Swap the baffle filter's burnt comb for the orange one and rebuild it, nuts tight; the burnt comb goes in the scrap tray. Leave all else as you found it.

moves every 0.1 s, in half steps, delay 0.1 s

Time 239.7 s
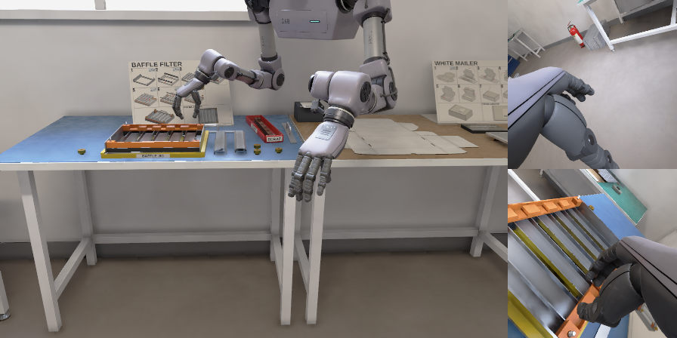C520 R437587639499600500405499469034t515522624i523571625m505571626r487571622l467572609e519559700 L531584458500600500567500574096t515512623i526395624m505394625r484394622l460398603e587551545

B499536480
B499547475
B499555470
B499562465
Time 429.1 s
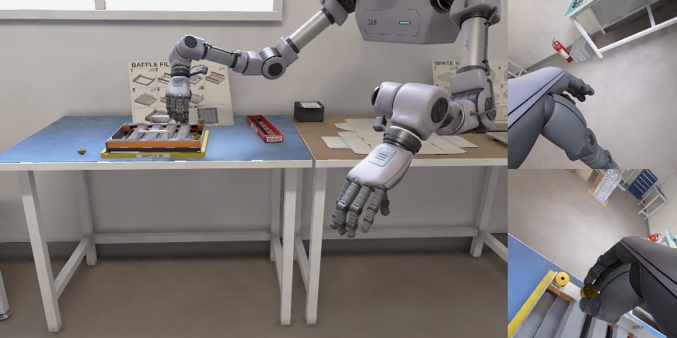C520 R439579594500600500504500400017t515530624i522562626m505562626r488556622l470557609e512538636 L547584420500600500584500554096t515512623i526395624m505394625r484394622l460398603e622551489

B559471500
B560471500
B559471500
B554473500
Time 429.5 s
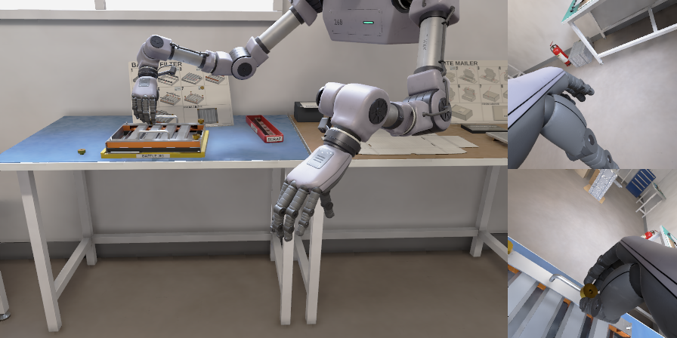C520 R411580591500600500504500400017t515530624i522562626m505562626r488556622l470557609e485538633 L519584417500600500584500554096t515512623i526395624m505394625r484394622l460398603e595551486

B549476501
B543479501
B534484500
B524488500
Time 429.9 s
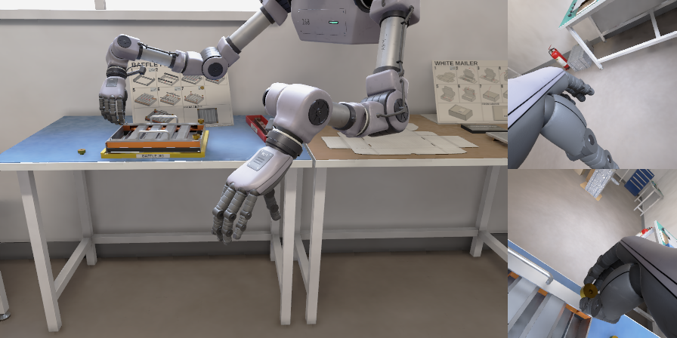C520 R387579588500600500504500400017t515530624i522562626m505562626r488556622l470557609e461538630 L495584414500600500584500554096t515512623i526395624m505394625r484394622l460398603e571551484

B512494500
Rt503516495i499489496
hold
hold
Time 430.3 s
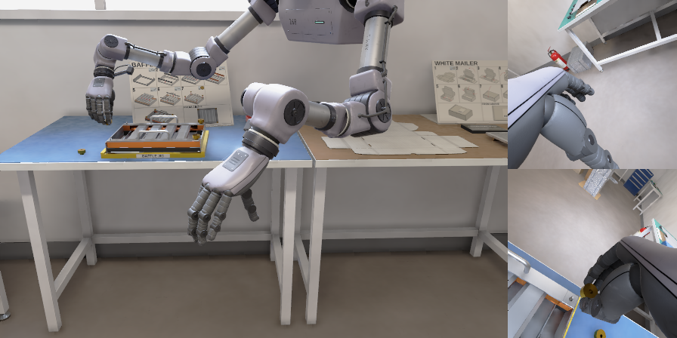C520 R380579587500600500504500400017t515530624i522562626m505562626r488556622l470557609e454538629 L488584413500600500584500554096t515512623i526395624m505394625r484394622l460398603e564551483

hold
hold
hold
hold
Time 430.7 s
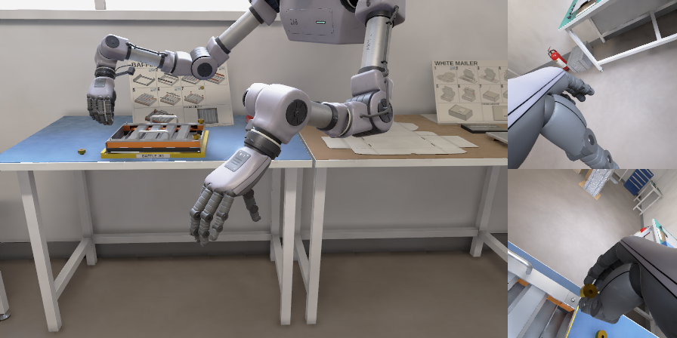C520 R381579587500600500504500400017t516529624i522562625m505562625r488556622l470557609e454538629 L488584413500600500584500554096t515512623i526395624m505394625r484394622l460398603e564551483

R501512498
R500524497
R501534496
R499536494
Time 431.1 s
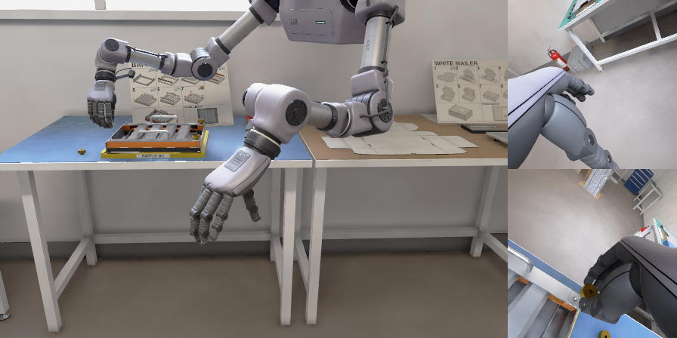C520 R381583587500600500504500400017t516529624i522562625m505562625r488556622l470557609e454539629 L488584413500600500584500554096t515512623i526395624m505394625r484394622l460398603e564551483

R501534496
R501526496
R501522498
R500516500500504500500
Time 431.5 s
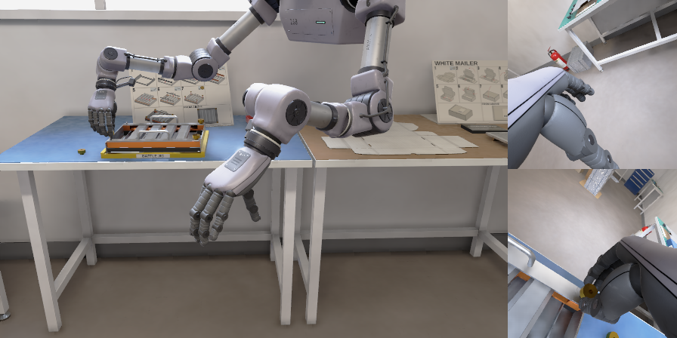C520 R381589586500600500504500400017t516529624i522562625m505562625r488556622l470557609e455539626 L488584413500600500584500554096t515512623i526395624m505394625r484394622l460398603e564551483

R500510500500522500500
R498504499500546500500
R498500499502570501500i499490497m500495498
R498500499502586501500
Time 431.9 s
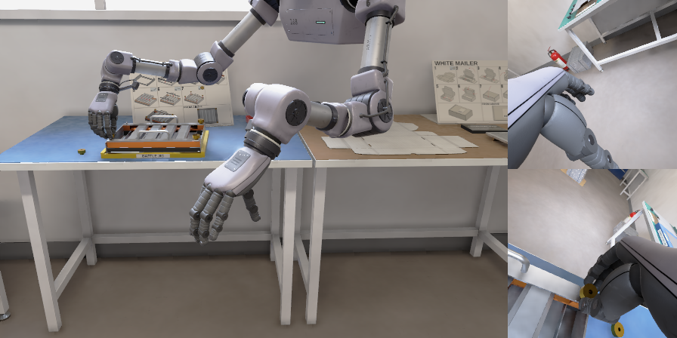C520 R381591586501600501482501402017t516529624i522562625m505561625r488556622l470557609e458543629 L488584413500600500584500554096t515512623i526395624m505394625r484394622l460398603e564551483

R500500497499592502500
R500500497499594502500
R500502497499594502500
R498500496502588501500
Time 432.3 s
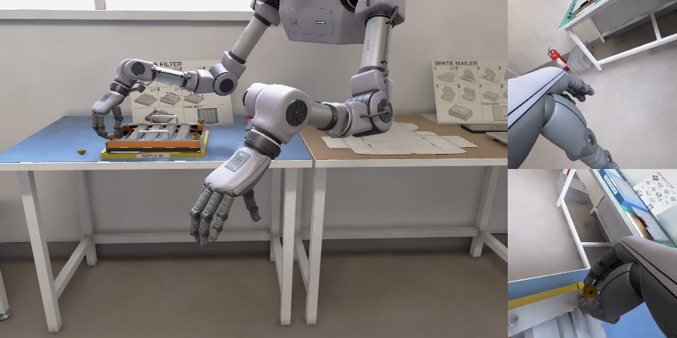C520 R380591586501600500425501434018t515529624i522562625m505562625r488556622l470557609e471552630 L488584413500600500584500554096t515512623i526395624m505394625r484394622l460398603e564551483

R498500496502554501500
R500500497502522501500
hold
R498500499500500500500
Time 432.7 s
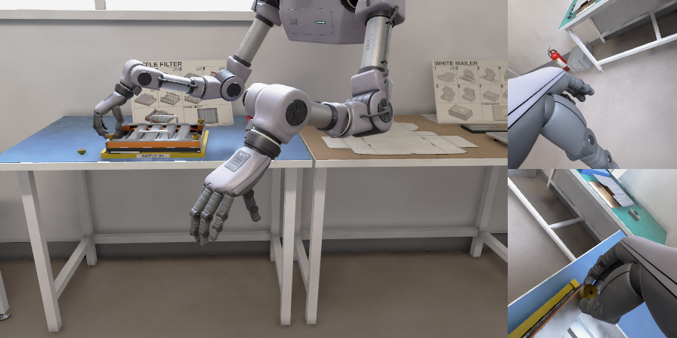C520 R380591585500600500408500462018t515529624i522561625m505562625r488556622l470557609e477556624 L488584413500600500584500554096t515512623i526395624m505394625r484394622l460398603e564551483

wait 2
Rt502513497i500493498m500496499
Rt501505499i500498499m500499499
Rt500499500i500501500m500501500
Rr500501500l500501500
Ri500501500m500501500r500502500l500502500
Rt501500500i500501500m500501500
Rt500498500i500503500m500503500r500504500l499504500
Rt501494500i501508500m500508500r499508500l498508500
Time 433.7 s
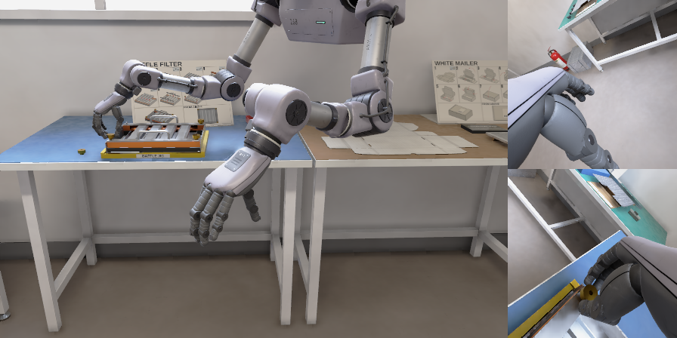C520 R380591585500600500408500462022t514526624i522563625m505563625r488558622l469559609e477556624 L488584413500600500584500554096t515512623i526395624m505394625r484394622l460398603e564551483

Rt501490500i501511500m500510500r499514500l497514500
Rt500494500m500508500r499514500l497513500
Rt500498500
Rt500501500
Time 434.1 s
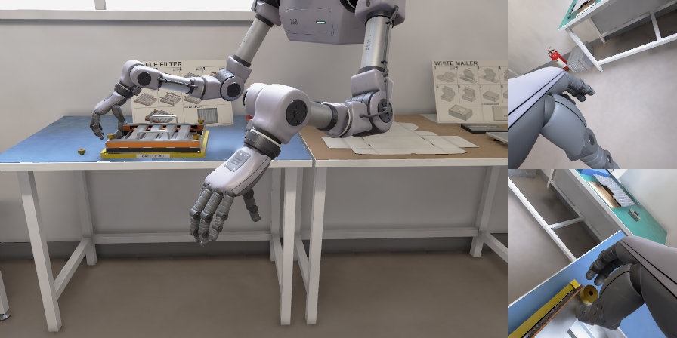C520 R380591585500600500408500462041t515518624i523574625m505573625r487572622l466573609e477556623 L488584413500600500584500554096t515512623i526395624m505394625r484394622l460398603e564551483

R502500494
R509500472
R519500452
R540500460
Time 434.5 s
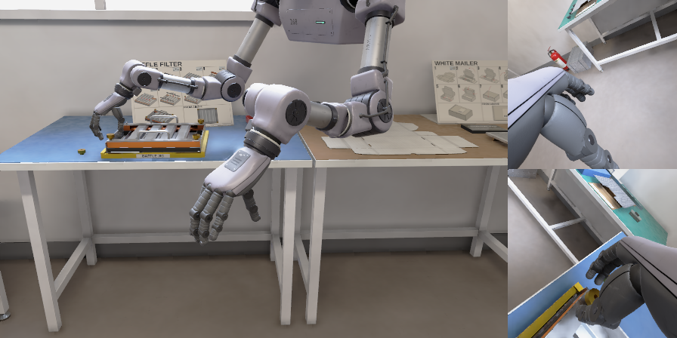C520 R381591582500600500408500462040t515519624i523574625m505574626r487575622l466575609e478556621 L488584414500600500584500554096t515512623i526395624m505394625r484394622l460398603e564551483

R553500490
R529504532
R492502561
R469502582r501493499
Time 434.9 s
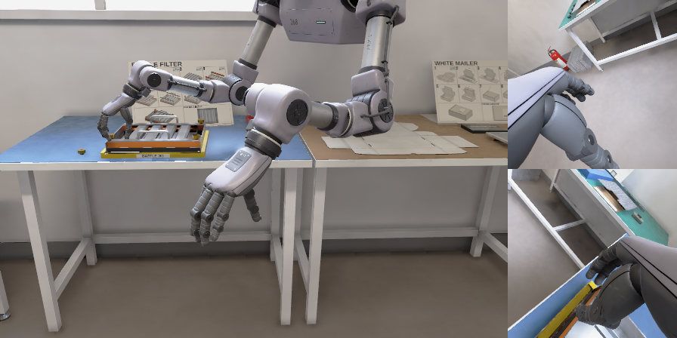C520 R388591580500600499408499461040t515519624i523574625m505574625r486583622l466575609e484559620 L489584413500600500584500554096t515512623i526395624m505394625r484394622l460398603e564551483

R466502582r501490499
R463504542m500492498r500497500
R463504490i499492499
R487500430r500501500
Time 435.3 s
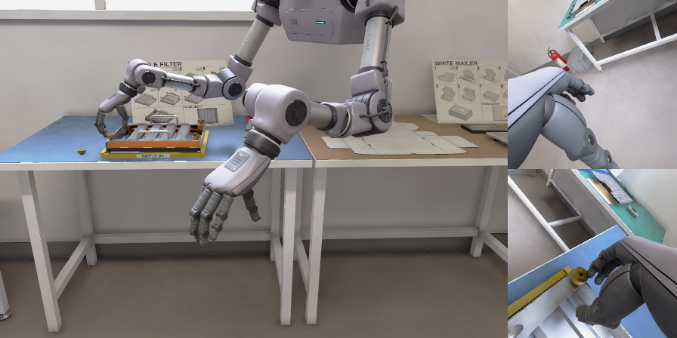C520 R381591592500600500408500462041t515519624i523575625m505574625r487573622l466575609e478556631 L488584414500600500584500554096t515512623i526395624m505394625r484394622l460398603e564551483

R524500408i500499500m500501500
R554502438r500501500
R559502484
R527500530
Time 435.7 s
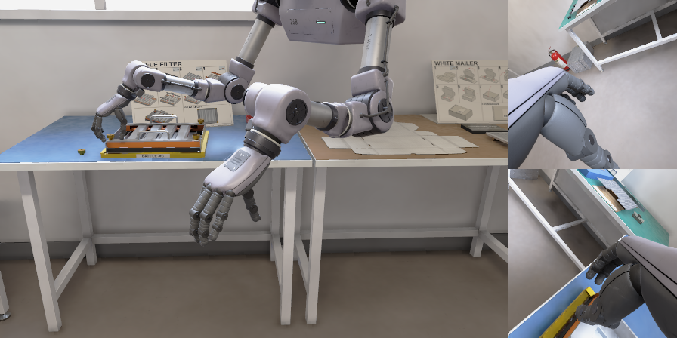C520 R386591578500600500408500462040t515519624i523574625m505575625r487574622l466575609e480558618 L488584413500600500584500554096t515512623i526395624m505394625r484394622l460398603e564551483

R490500560
R469502584i500501500r501493499
R466502582r501490499
R462504541m500491499r500497500
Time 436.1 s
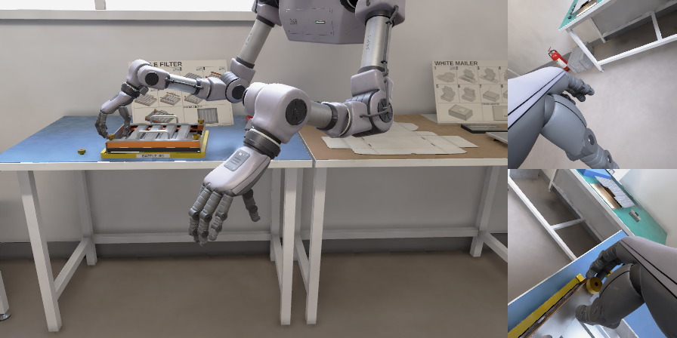C520 R384591588500600499408499461046t515519624i523580626m505579626r487575622l466575609e481558627 L488584413500600500584500554096t515512623i526395624m505394625r484394622l460398603e564551483

R461504488i499491500m500497500
R488500433i500497500r500501500
R524498411r500501500
R554500438
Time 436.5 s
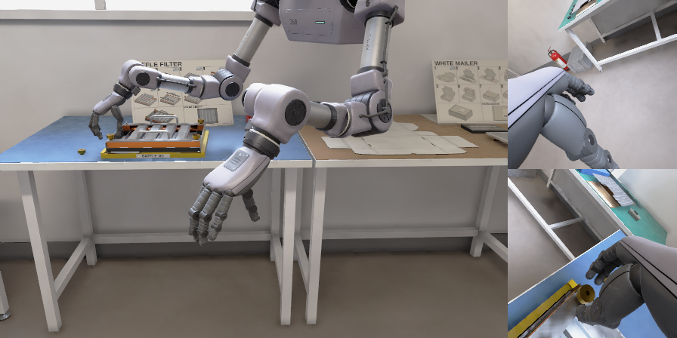C520 R380591583500600500408500462040t515519624i523574626m505574625r487574622l466575609e476556624 L488584413500600500584500554096t515512623i526395624m505394625r484394622l460398603e564551483

R558502483
R527502530
R490500560
R470502583
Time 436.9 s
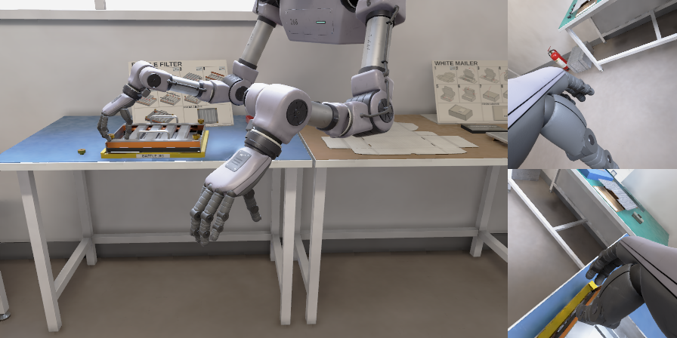C520 R388591580500600499408499461040t515519624i523574625m505574625r486582623l466575609e484559620 L488584413500600500584500554096t515512623i526395624m505394625r484394622l460398603e564551483

R466504582r501490499
R463504542r500497499
R464502488i499492499r500500499
R487500430r500501500
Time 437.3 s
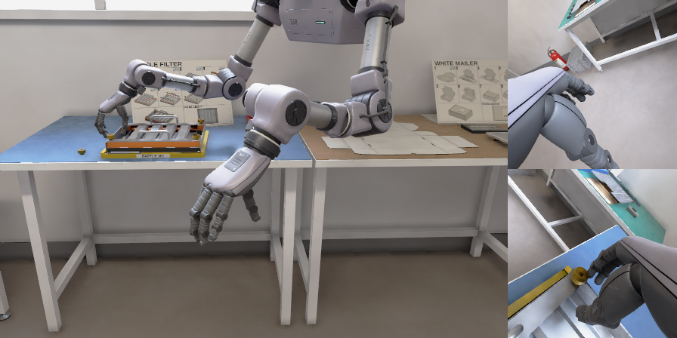C520 R381592592500600500408500462041t515519624i523575626m505574625r487573621l466575609e478556631 L488584414500600500584500554096t515512623i526395624m505394625r484394622l460398603e564551483

R523498410
R554500438i500501500r500501501
R560502483
R527502530
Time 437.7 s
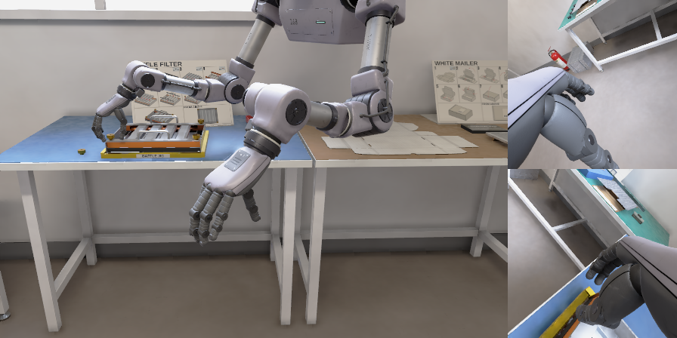C520 R386591578500600500408500462040t515519624i523574625m505574625r487575622l466575609e481558618 L488584413500600500584500554096t515512623i526395624m505394625r484394622l460398603e564551483

R489500562
R468502583r501493499
R467502580m500499500r501490498
R464504541m500492498r500497499
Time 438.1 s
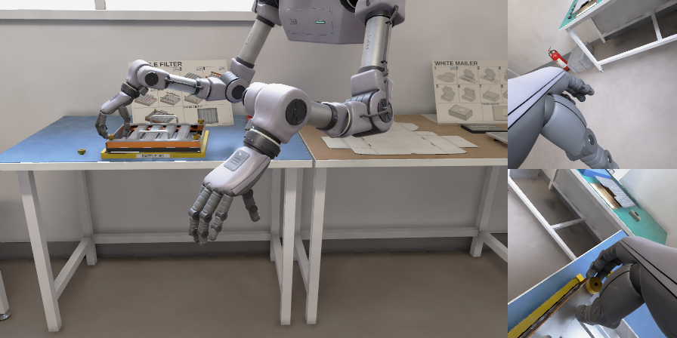C520 R384591588500600499408499461045t515519624i523580626m505579626r487575622l466575609e481558627 L488584413500600500584500554096t515512623i526395624m505394625r484394622l460398603e564551483

R461504488i499492500r500501500
R488500433m500499500
R523498410i500499500m500501500
R555500436
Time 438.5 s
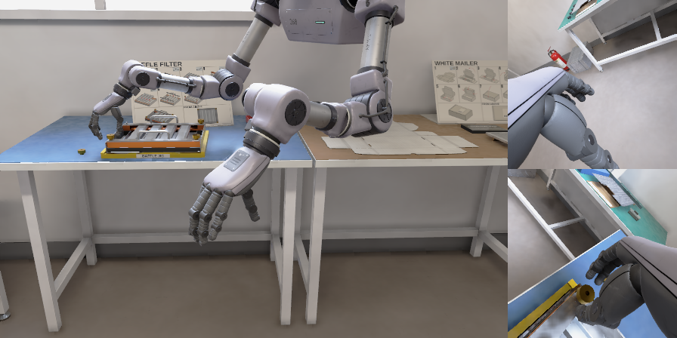C520 R380591583500600500408500462040t515519624i523574626m505574625r487575621l466575609e476556624 L488584413500600500584500554096t515512623i526395624m505394625r484394622l460398603e564551483

R562502481m500501500
R527502530
R489500562
R468502583r501493499
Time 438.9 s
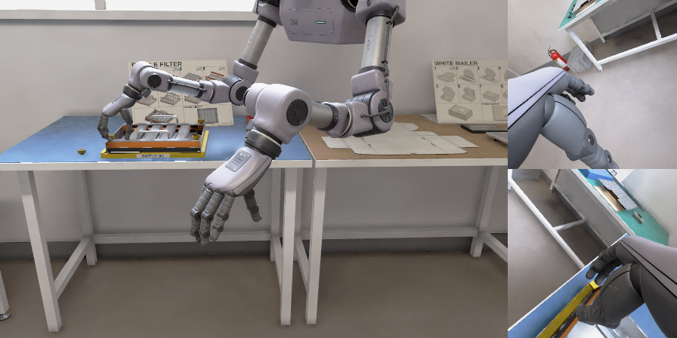C520 R388591580500600499408499461040t515519624i523574625m505575625r486582622l466575609e484559620 L489584413500600500584500554096t515512623i526395624m505394625r484394622l460398603e564551483

R467502580m500499500r501490499
R463504542m500492499r500497500
R463504490r500500501
R486500432i500497500m500499500r500501500
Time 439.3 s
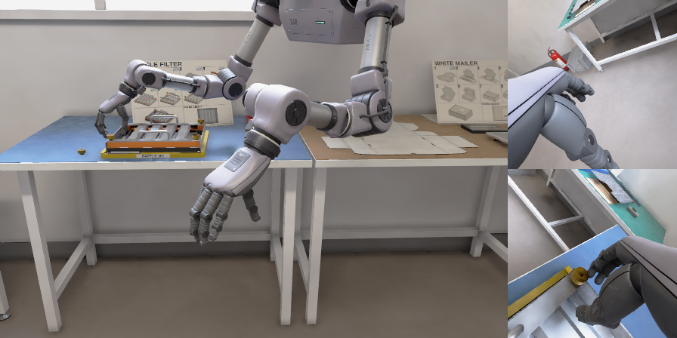C520 R381592592500600500408500462041t515519624i523575625m505574625r487573621l466575609e478557631 L488584414500600500584500554096t515512623i526395624m505394625r484394622l460398603e564551483

R522498407r500501500
R555500436i500501500m500501500
R560502483i500501500
R529502532
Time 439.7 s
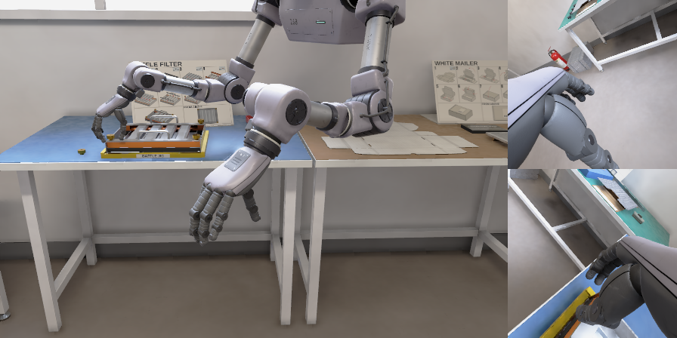C520 R386592578500600500408500462040t515519624i523574625m505574625r487574622l466575609e480558618 L488584413500600500584500554096t515512623i526395624m505394625r484394622l460398603e564551483

R489500562
R468502583
R466502582m500499500r501490499
R462504541m500492499r500497499
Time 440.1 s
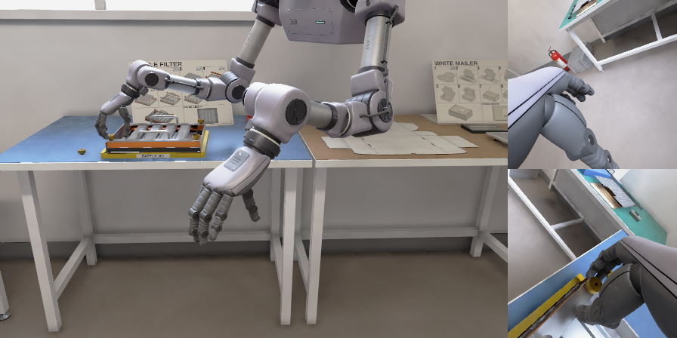C520 R384591588500600499408499461046t515519624i523580626m505579626r487576622l466575609e481558627 L488584413500600500584500554096t515512623i526395624m505394625r484394622l460398603e564551483

R461504488i499492500
R487498430i500497500r500501500
R524498408
R555502436m500501500
